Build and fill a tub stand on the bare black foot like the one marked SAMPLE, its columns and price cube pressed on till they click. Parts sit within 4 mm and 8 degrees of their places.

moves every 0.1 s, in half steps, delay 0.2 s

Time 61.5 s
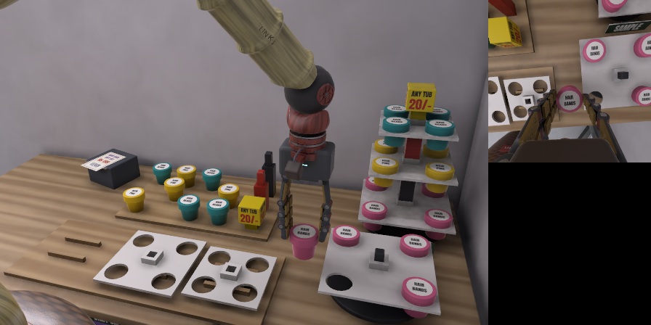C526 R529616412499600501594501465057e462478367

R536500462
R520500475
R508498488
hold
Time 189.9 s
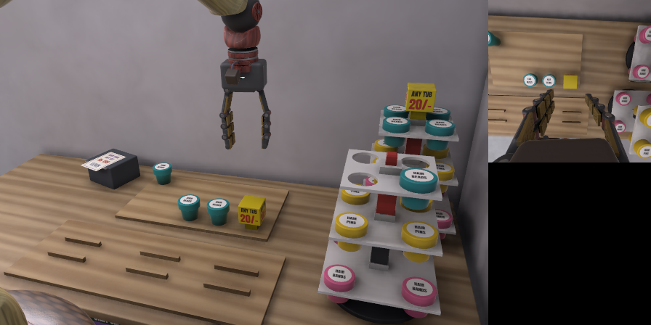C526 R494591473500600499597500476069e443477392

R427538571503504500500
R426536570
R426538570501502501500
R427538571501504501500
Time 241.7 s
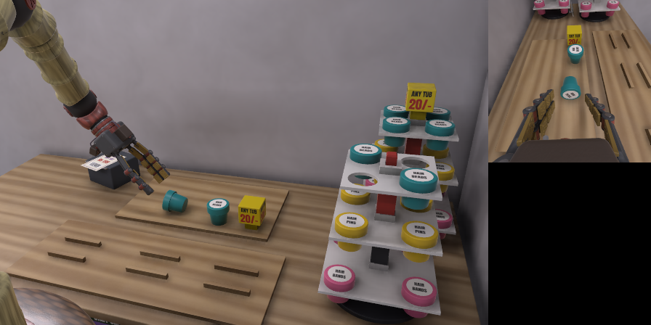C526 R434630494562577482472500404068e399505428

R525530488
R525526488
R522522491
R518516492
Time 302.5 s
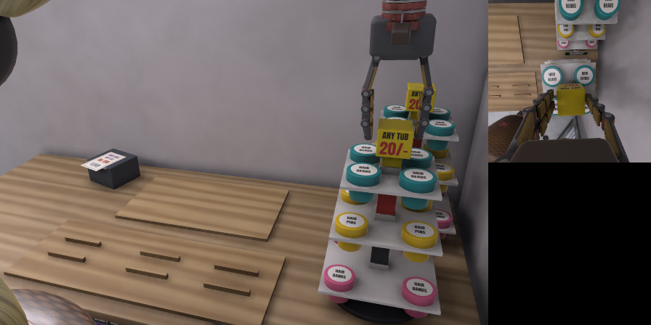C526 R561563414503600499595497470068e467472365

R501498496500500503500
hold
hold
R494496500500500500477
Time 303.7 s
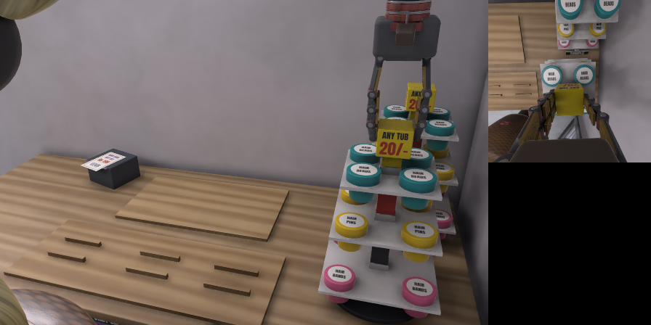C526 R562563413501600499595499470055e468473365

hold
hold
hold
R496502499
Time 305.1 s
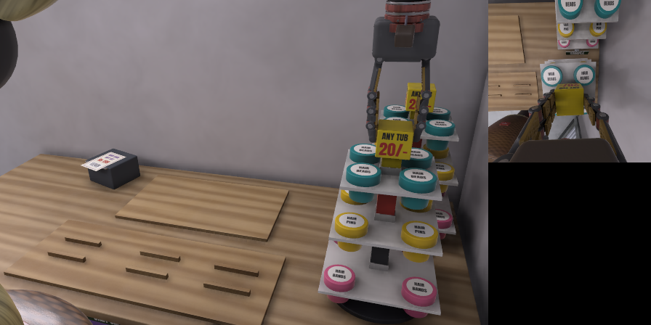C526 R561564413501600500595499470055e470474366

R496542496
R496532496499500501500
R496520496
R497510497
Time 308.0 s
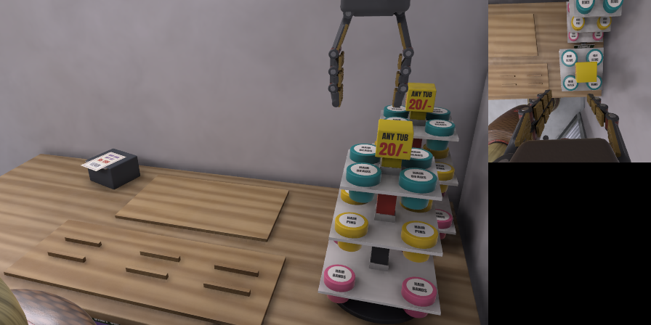C526 R541545402501600501596500470085e445458353

R465502481500500503535
R483500492
hold
R496496499
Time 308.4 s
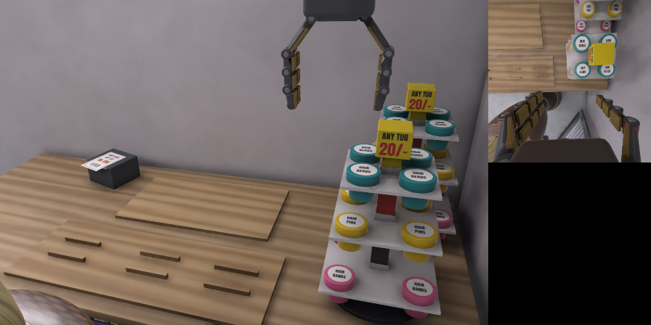C526 R531546397500600501596500470119e438456349

hold
hold
hold
hold
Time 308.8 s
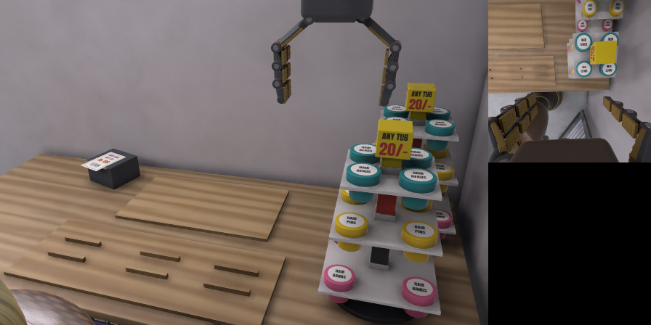C526 R531546397500600501596500470132e438456349

hold
hold
hold
hold
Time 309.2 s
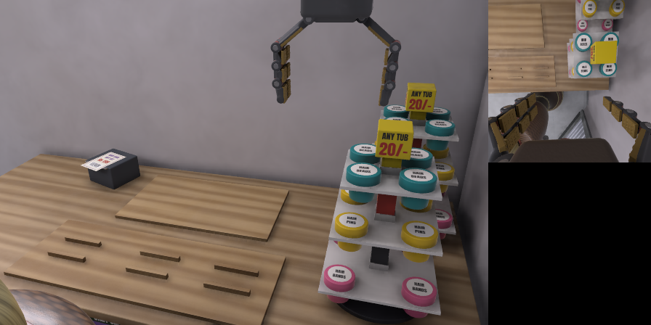C526 R531546397500600501596501470132e438456349

hold
hold
hold
hold
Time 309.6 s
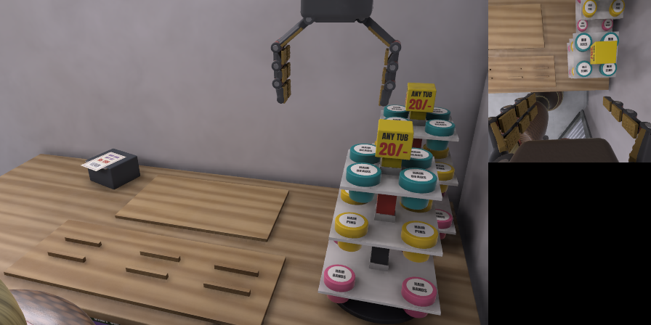C526 R531546397500600501596501470132e438456349

done
